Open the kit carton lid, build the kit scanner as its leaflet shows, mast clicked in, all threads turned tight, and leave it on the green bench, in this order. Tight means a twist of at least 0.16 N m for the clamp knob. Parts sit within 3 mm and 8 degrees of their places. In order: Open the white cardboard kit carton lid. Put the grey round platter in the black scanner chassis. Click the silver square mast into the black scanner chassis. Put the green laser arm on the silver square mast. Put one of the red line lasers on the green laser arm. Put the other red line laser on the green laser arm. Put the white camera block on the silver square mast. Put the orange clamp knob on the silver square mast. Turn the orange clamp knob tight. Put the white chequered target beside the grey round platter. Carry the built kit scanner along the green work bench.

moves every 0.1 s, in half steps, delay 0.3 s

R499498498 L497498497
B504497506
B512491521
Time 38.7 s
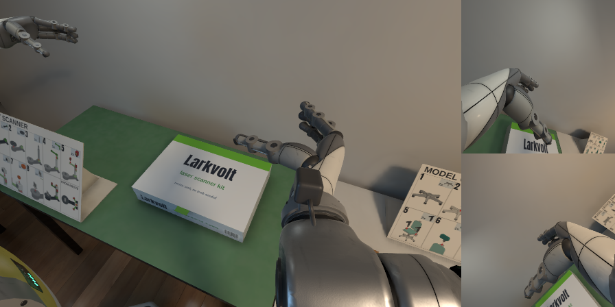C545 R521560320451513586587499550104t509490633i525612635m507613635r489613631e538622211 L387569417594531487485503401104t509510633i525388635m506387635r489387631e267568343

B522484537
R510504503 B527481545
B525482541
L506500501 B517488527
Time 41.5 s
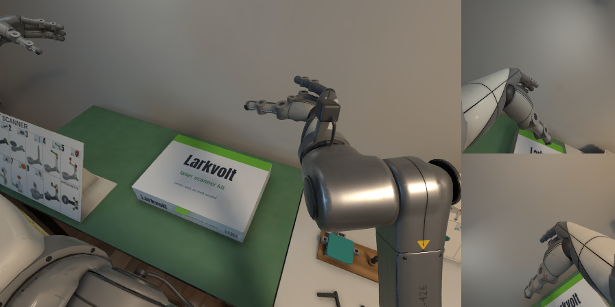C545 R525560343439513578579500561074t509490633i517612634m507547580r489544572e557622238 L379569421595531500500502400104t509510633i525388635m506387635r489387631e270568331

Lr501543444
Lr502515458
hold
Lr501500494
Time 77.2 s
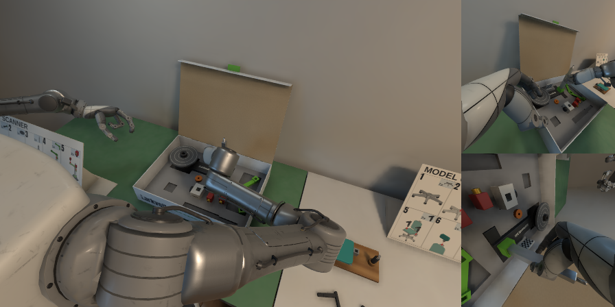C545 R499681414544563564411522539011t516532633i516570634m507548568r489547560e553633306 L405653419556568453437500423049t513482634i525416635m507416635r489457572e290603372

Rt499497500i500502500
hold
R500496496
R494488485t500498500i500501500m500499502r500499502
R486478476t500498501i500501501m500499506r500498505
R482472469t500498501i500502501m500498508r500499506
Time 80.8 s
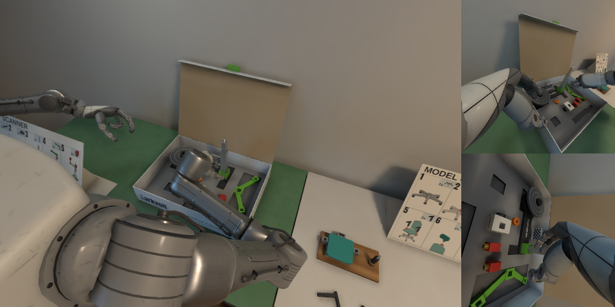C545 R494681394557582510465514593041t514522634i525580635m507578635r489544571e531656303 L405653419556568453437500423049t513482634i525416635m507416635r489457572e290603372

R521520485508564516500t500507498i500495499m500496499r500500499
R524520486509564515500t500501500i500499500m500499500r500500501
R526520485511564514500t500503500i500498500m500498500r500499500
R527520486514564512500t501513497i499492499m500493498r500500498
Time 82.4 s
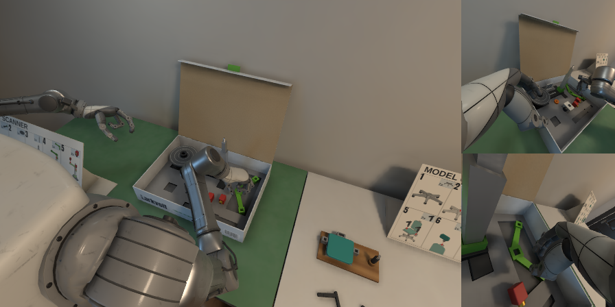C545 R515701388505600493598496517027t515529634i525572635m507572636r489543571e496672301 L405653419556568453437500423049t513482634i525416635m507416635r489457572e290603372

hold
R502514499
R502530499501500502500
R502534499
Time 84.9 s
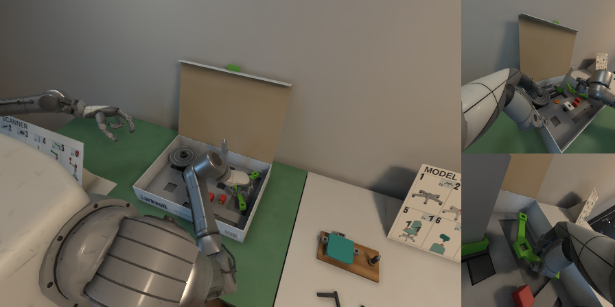C545 R516699390505600495597496525012t516536634i526564635m506564635r489543565e499671301 L405653419556568453437500423049t513482634i525416635m507416635r489457572e290603372

R509382527500446500500t502523491r500501498e563464535
R511382526500446500500t502523491e561458540
R511384526501446502500t502523492r500502499e559454544
R509390527501444502500t502523492
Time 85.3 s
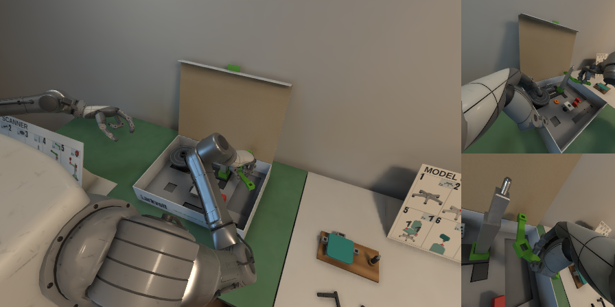C545 R518675396508600497580496560012t516536634i526564635m507564635r489545562e513665307 L405653419556568453437500423049t513482634i525416635m507416635r489457572e290603372

R505416527501440502500t502523492m498488495
R499448526501436502500t502523492
R495474526501434502500t502524491
R492490526501434502500t502524491
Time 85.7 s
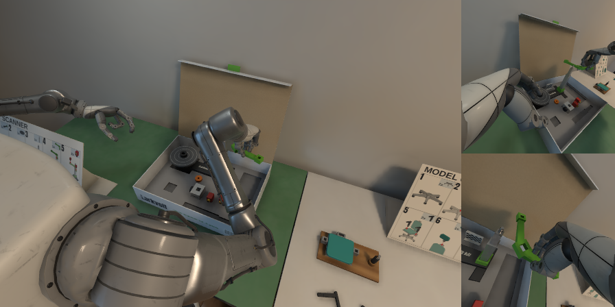C545 R519651402509600500548496588012t516536634i526564635m508564635r489547560e525655315 L405653419556568453437500423049t513482634i525416635m507416635r489457572e290603372

R491496524501434502500t502524491
R491500524502434503500t502524491
R492500526502434503500t502524491
R492500526501434502500t502524491
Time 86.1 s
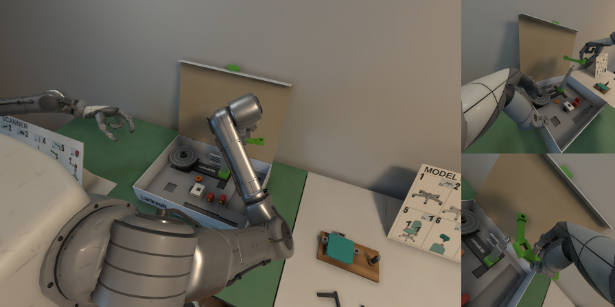C545 R518646409508600503500497600012t516535634i526564635m507564635r489547560e533649315 L405653419556568453437500423049t513482634i525416635m507416635r489457572e290603372

R491500524501434502500t502524491
R488500523500434504500t502524491
R483500522500434504500t502524491
R478498522501434502500t502524491e497460550
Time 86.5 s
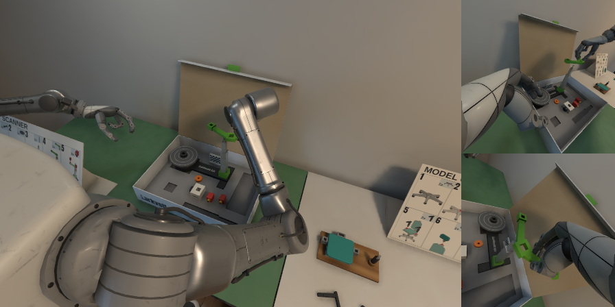C545 R515646415506600507452497588012t516535634i526564635m506564635r489547560e540641318 L405653419556568453437500423049t513482634i525416635m507416635r489457572e290603372

R475498520501434502500t502524491
R471498517499434503500t502524491
R468498517498436501500t502524491
R467498515500436500500t502524491
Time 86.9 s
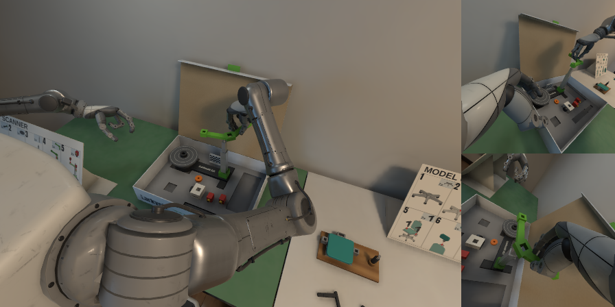C545 R511646420502600509416497554012t516536634i526564635m507564635r489547560e541632328 L405653419556568453437500423049t513482634i525416635m507416635r489457572e290603372

R470498513500440500500t502524491
R474498511500446500500t502524491
R482506509500462500500t502524491
R492514502500480500500t501524491e484482524
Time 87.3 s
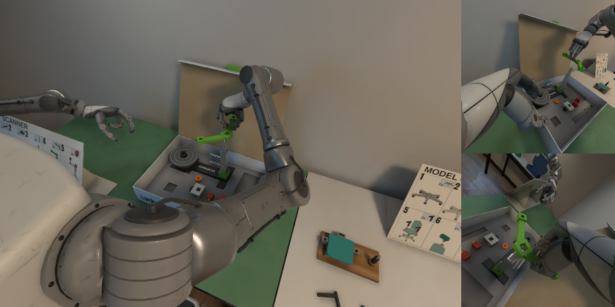C545 R504647424497600508400496508012t516536634i526564635m507564635r489547560e536622341 L405653419556568453437500423049t513482634i525416635m507416635r489457572e290603372

R498512497t501524491e496490512
Rt501524491
Rt501524491
Rt501524491
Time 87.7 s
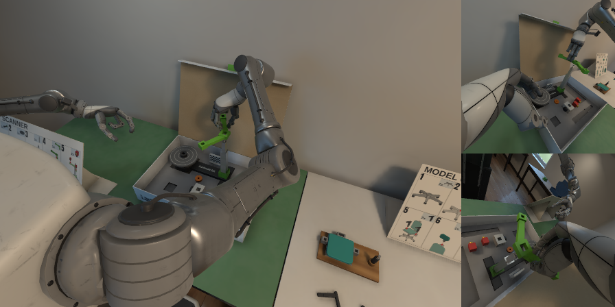C545 R500649426495600507401496483012t516535634i526564635m507564635r489547560e533618346 L405653419556568453437500423049t513482634i525416635m507416635r489457572e290603372

R499498498t501524491
R500502500498500501500t501524491
R501506502497500502500t501524491m500489495
R500508500t501524491
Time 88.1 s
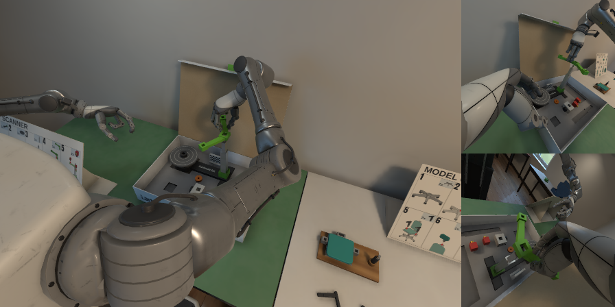C545 R500649426495600507401496483012t516535634i526564635m507564635r489547560e533618346 L405653419556568453437500423049t513482634i525416635m507416635r489457572e290603372

R499508498498500501500t501524491
R501510497t501524491
R501508497t501524491
R502508496t501524491
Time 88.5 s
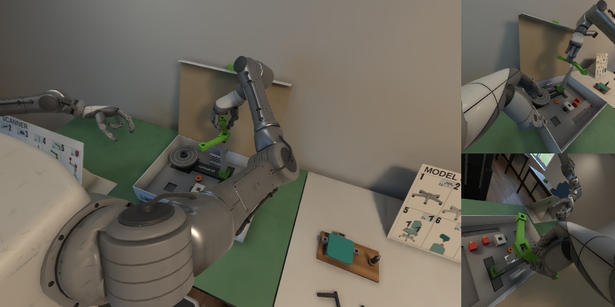C545 R500651427494600505401495484012t516536634i526564635m508564635r489547560e531618347 L405653419556568453437500423049t513482634i525416635m507416635r489457572e290603372

R502508496t500517495i498491497m499492497
R501508497t500516495
R500508496t500517495
R500508496t500517495
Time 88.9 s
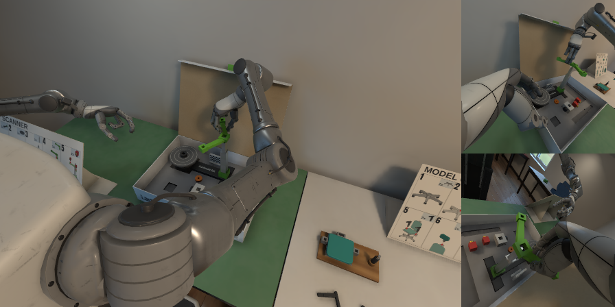C545 R500653427494600504401495484012t516535634i526564635m508564635r489547560e531619347 L405653419556568453437500423049t513482634i525416635m507416635r489457572e290603372

R501508497t500517494
R502508496t500517494
R501510495501500502500t500517494
R501510495505500501500t500517495
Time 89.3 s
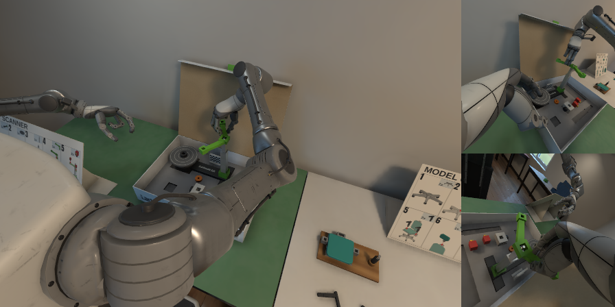C545 R500655427494600505401495484013t516535634i526564635m507564636r489547560e531619347 L405653419556568453437500423049t513482634i525416635m507416635r489457572e290603372

R501508495509500499500t500517495
R501508495512502500500t500517495
R501508495512500500500t500517494
R501510495507500500500t500517494
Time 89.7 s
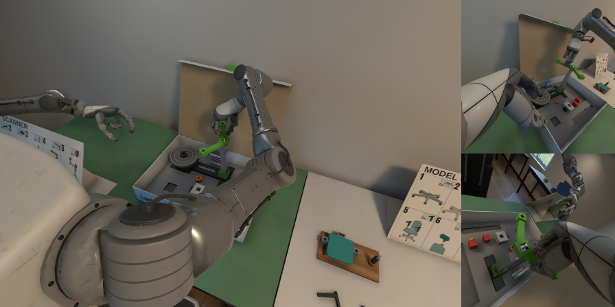C545 R500658427494600507402495483013t516535634i526564635m507564636r489547560e531622345 L405653419556568453437500423049t513482634i525416635m507416635r489457572e290603372

R501508497t500517494
R501510497t500517495
R501510497t500517495
R501510497t500517495
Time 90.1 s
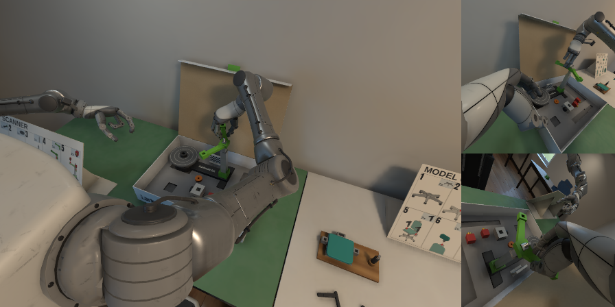C545 R500660427494599513401496484013t516535634i526564635m507564636r489547560e532625342 L405653419556568453437500423049t513482634i525416635m507416635r489457572e290603372

R501508497t500517494i499492497
R501508497t500517494
R501508497t500517494
R501510497t500517495
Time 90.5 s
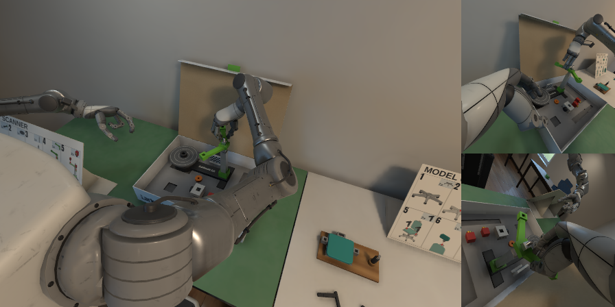C545 R500663427494599513401496484013t516535634i526564635m507564636r489547560e532626342 L405653419556568453437500423049t513482634i525416635m507416635r489457572e290603372

R502510496t500517495
R501508497t500517495
R501508497498500501500t501517494
R501508497496500500500t501517494
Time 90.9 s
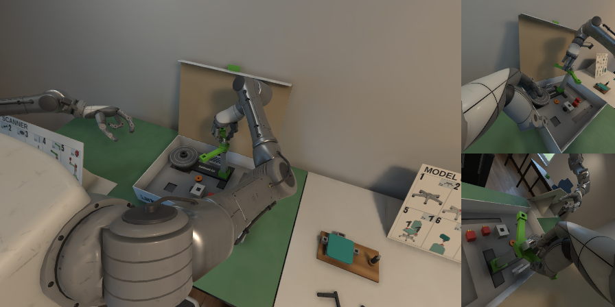C545 R500665427494599513401496484013t516535634i526564635m507564636r489547560e531626342 L405653419556568453437500423049t513482634i525416635m507416635r489457572e290603372

R501508497496500500500t501517494
R499508498496500500500t501516495
R499508498496500500500t501516495
R501504497497500499500t501517495
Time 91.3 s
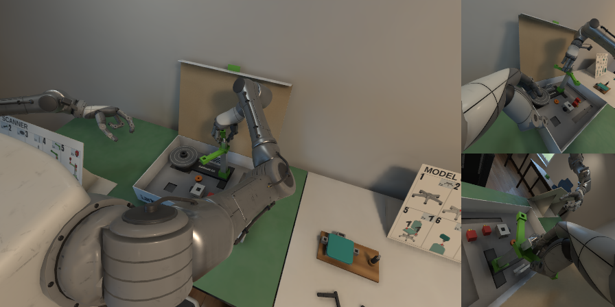C545 R500667427494599511401495484013t516535634i526564635m507564636r489547560e530626343 L405653419556568453437500423049t513482634i525416635m507416635r489457572e290603372

Rt501517494
Rt501519494i498491497m499490496
Rt501522493i498490497m499489495
Rt501517494i498492497m499492496
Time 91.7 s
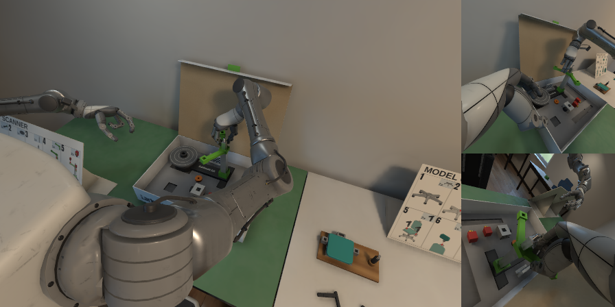C545 R500669427494599508401495484013t516535634i526564635m507564636r489547560e529626344 L405653419556568453437500423049t513482634i525416635m507416635r489457572e290603372

Rt500506498i500497499m500497499
Rt500499500i500501500m500501500
hold
Ri500501500m500501500
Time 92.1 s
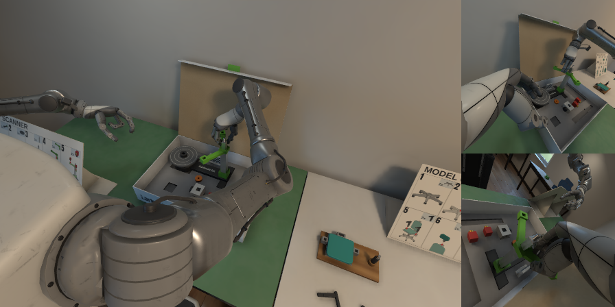C545 R500669427494599508401495484013t516535634i526564635m507564636r489547560e529626344 L405653419556568453437500423049t513482634i525416635m507416635r489457572e290603372

Rt500499500i500501500m500501500
Rt500497500i500503500m500503500
Rt499494500i500508500m500508500r500499503
Ri500506500m500507500r500499506
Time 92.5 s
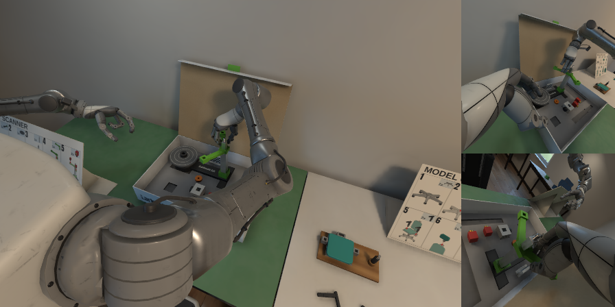C545 R500669427494599508401495484016t516533634i526566635m507566636r489547560e529626344 L405653419556568453437500423049t513482634i525416635m507416635r489457572e290603372

Rt500498500m500504500r500499506
Rr500499506
R501486497r500498505
R501472497
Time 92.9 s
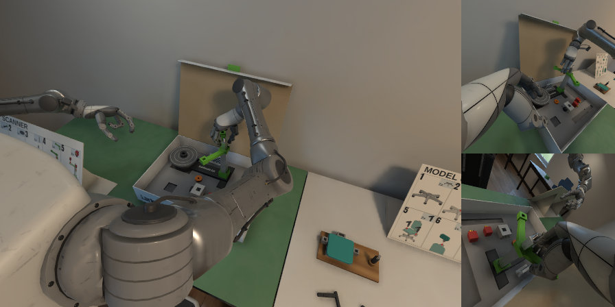C545 R500669427494599508401495484029t515528634i526572635m507573636r489546565e529626344 L405653419556568453437500423049t513482634i525416635m507416635r489457572e290603372

R501462497r500499502
R501462495
R502468496r500500501
R501474497
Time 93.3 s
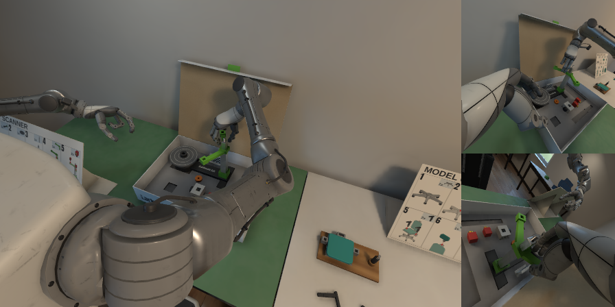C545 R500665427494599508401495484028t515528634i526572635m507573636r489544570e530624344 L405653419556568453437500423049t513482634i525416635m507416635r489457572e290603372

hold
hold
hold
hold
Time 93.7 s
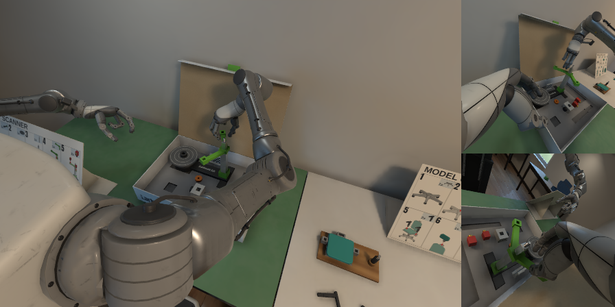C545 R500659427494599509401495484028t515528634i526572635m507573636r489543571e531623345 L405653419556568453437500423049t513482634i525416635m507416635r489457572e290603372

hold
R501496495
hold
R502498496
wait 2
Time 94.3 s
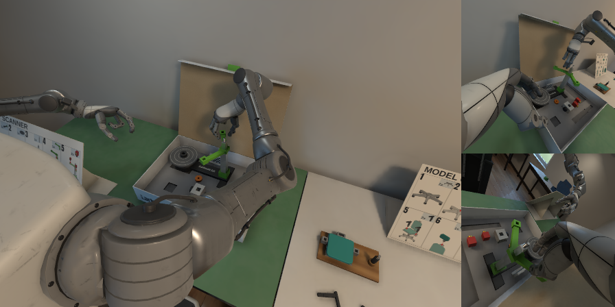C545 R500659427494599508401495484028t515528634i526572635m507573636r489543571e531623345 L405653419556568453437500423049t513482634i525416635m507416635r489457572e290603372

hold
Rt499496501i499506502m499496497
Rt498485502i497519503m498482484
Rt495472501i493530501m498477467
Rt495468498i494531497m500481456
Rt497476497i494520496m501492464
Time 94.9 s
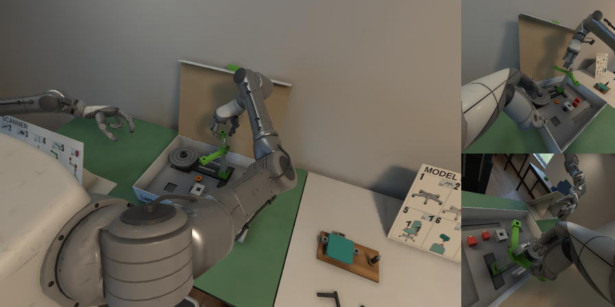C545 R500659427494599508401495484034t514523635i525580638m506566630r489543571e531623345 L405653419556568453437500423049t513482634i525416635m507416635r489457572e290603372

Rm501498480
Rm501500492
hold
R498496497t500502500i499499500
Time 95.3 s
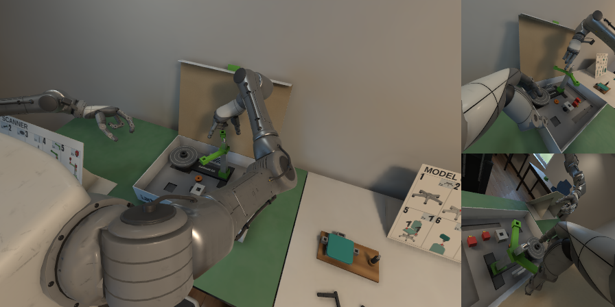C545 R500659427494599508401495484072t509491633i517612635m506547583r489543571e531623345 L405653419556568453437500423049t513482634i525416635m507416635r489457572e290603372

R487486494504504500500t501506501i499495501
R472474489509508499500t501509501i499492501
R462464483513512499500t502510500i500491500
R453460477517514497500t502510500i500490500
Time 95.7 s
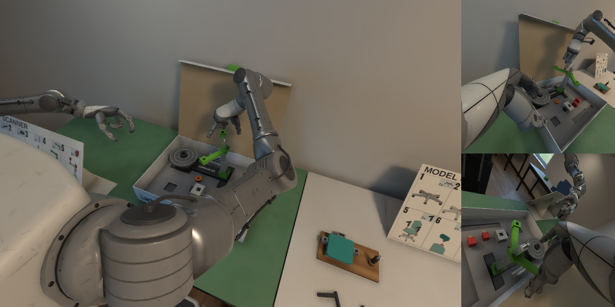C545 R499658427494599509401495485070t509493633i516610635m507547581r489543571e532623344 L405653419556568453437500423049t513482634i525416635m507416635r489457572e290603372

R454466462520518498500t501510500i500490500
R461478446522520498500t502510500i500490500
R471490436522520498500t502511500i500490500
R474498429522520498500t502510500i500490500
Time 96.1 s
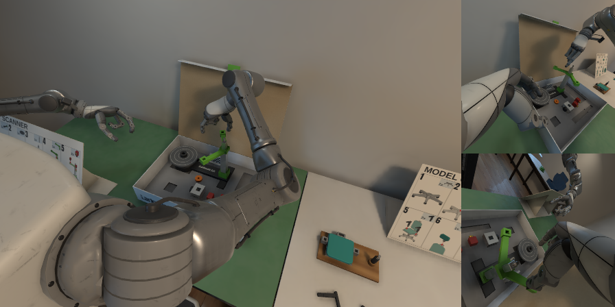C545 R489650422498598522400499496050t511505634i516597635m507547581r489543571e535630336 L405653419556568453436500423049t513482634i525416635m507416635r489457572e290603372

R478502427522520498500t502510500i500489500
R478502427522518498500t501509500i500489500
R478504427521518497500t501507500i500495500
R480510431521520497500t501506500i500495500e481556425
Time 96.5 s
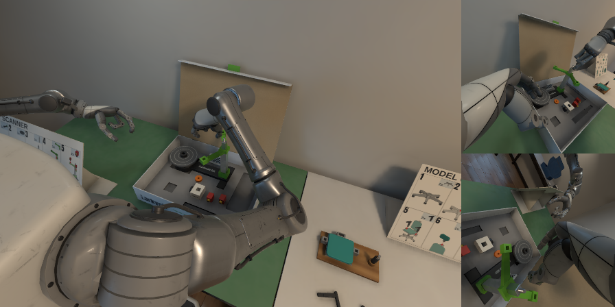C545 R484649409505592538401501511031t513518634i516583635m507547581r489543571e538642320 L405653419556568453437500423049t513482634i525416635m507416635r489457572e290603372

R485526439520518498500t499499499i500495499m500500499e472558421
R494544450515514498500t500507498i501486497m500500497r500500498e470554418
R505556465511510498500t500501500i500499500m499500500r499500500
R512564477508506498500t500504500i500498500m500500501r500500499
